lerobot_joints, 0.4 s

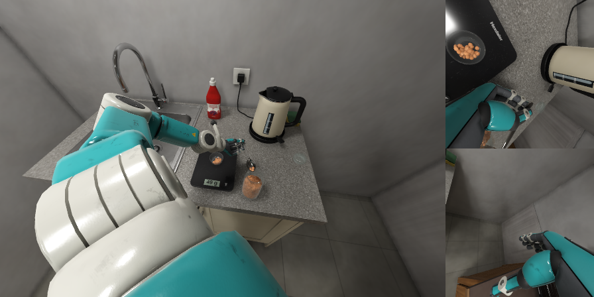R joints 94 57 -52 104 -108 103 -138, 358 -211 417, 0 0 -100, 100 -7 0, 63, tips 10 -8 81, 14 69 82, 3 70 83, -8 70 80, -19 69 68. L joints 4 80 -45 98 -47 -9 -72, 342 317 146, 95 -32 1, -8 -20 98, 0, tips 11 -26 82, 14 -35 83, 3 -33 83, -8 -31 80, -17 -30 72. Torso joints 563. Head 54 49. Camera 67 63 541, 38 52 -76, 80 -59 0
{"right_j1.pos": 93.6, "right_j2.pos": 57.3, "right_j3.pos": -51.8, "right_j4.pos": 104.1, "right_j5.pos": -107.5, "right_j6.pos": 102.9, "right_j7.pos": -138.0, "right_grip.pos": 100, "right_thumb_x.pos": 9.8, "right_thumb_y.pos": -7.6, "right_thumb_z.pos": 81.3, "right_index_x.pos": 13.9, "right_index_y.pos": 69.4, "right_index_z.pos": 82.1, "right_middle_x.pos": 2.6, "right_middle_y.pos": 69.8, "right_middle_z.pos": 82.7, "right_ring_x.pos": -8.3, "right_ring_y.pos": 70.1, "right_ring_z.pos": 80.3, "right_little_x.pos": -18.6, "right_little_y.pos": 68.6, "right_little_z.pos": 67.6, "left_j1.pos": 3.8, "left_j2.pos": 80.5, "left_j3.pos": -45.2, "left_j4.pos": 97.9, "left_j5.pos": -46.5, "left_j6.pos": -8.7, "left_j7.pos": -72.4, "left_grip.pos": 0, "left_thumb_x.pos": 10.6, "left_thumb_y.pos": -26.1, "left_thumb_z.pos": 81.6, "left_index_x.pos": 14.2, "left_index_y.pos": -34.9, "left_index_z.pos": 82.6, "left_middle_x.pos": 3.4, "left_middle_y.pos": -33.3, "left_middle_z.pos": 82.9, "left_ring_x.pos": -7.9, "left_ring_y.pos": -30.6, "left_ring_z.pos": 79.8, "left_little_x.pos": -17.5, "left_little_y.pos": -29.9, "left_little_z.pos": 72.0, "t1.pos": 563.2, "pan.pos": 53.6, "tilt.pos": 49.4}

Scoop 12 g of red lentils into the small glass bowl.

{"right_j1.pos": 93.6, "right_j2.pos": 57.2, "right_j3.pos": -51.8, "right_j4.pos": 104.0, "right_j5.pos": -107.6, "right_j6.pos": 102.9, "right_j7.pos": -138.1, "right_grip.pos": 100, "right_thumb_x.pos": 9.8, "right_thumb_y.pos": -7.6, "right_thumb_z.pos": 81.3, "right_index_x.pos": 13.9, "right_index_y.pos": 69.4, "right_index_z.pos": 82.1, "right_middle_x.pos": 2.6, "right_middle_y.pos": 69.8, "right_middle_z.pos": 82.7, "right_ring_x.pos": -8.3, "right_ring_y.pos": 70.0, "right_ring_z.pos": 80.3, "right_little_x.pos": -18.6, "right_little_y.pos": 68.6, "right_little_z.pos": 67.6, "left_j1.pos": -31.3, "left_j2.pos": 66.2, "left_j3.pos": 2.2, "left_j4.pos": 87.4, "left_j5.pos": -69.0, "left_j6.pos": 5.9, "left_j7.pos": -56.6, "left_grip.pos": 0, "left_thumb_x.pos": 11.0, "left_thumb_y.pos": -37.2, "left_thumb_z.pos": 77.3, "left_index_x.pos": 13.4, "left_index_y.pos": -28.3, "left_index_z.pos": 79.8, "left_middle_x.pos": 3.0, "left_middle_y.pos": -28.2, "left_middle_z.pos": 80.1, "left_ring_x.pos": -7.6, "left_ring_y.pos": -29.0, "left_ring_z.pos": 79.0, "left_little_x.pos": -17.4, "left_little_y.pos": -29.9, "left_little_z.pos": 72.0, "t1.pos": 563.2, "pan.pos": 53.4, "tilt.pos": 49.4}
